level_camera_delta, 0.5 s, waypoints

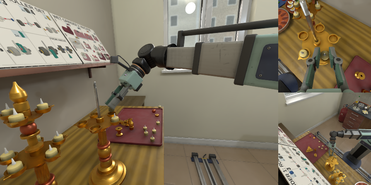R -106 141 418, -64 67 -37, -50 0 87, 21. Camera 403, -1 25 97, 100 6 0

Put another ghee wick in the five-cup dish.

R500507500500500500498
